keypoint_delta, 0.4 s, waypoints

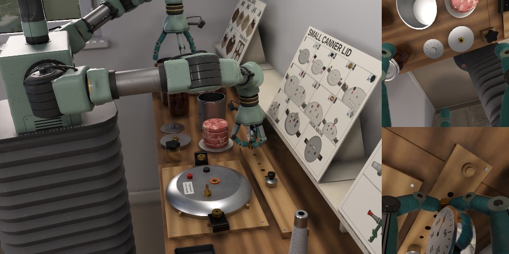R 166 625 1163, 6 100 0, 99 -6 10, 14, tips 0 -17 132, 13 7 133, -13 7 132. L -66 374 1378, 0 100 0, 29 0 -96, 142, tips 0 82 147, 71 -41 147, -71 -41 147. Base. Camera 673, -2 43 90, 100 5 0

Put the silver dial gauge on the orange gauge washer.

R406426397513499502484501500t500505497i491496494m508496495 L500500499 B500500500
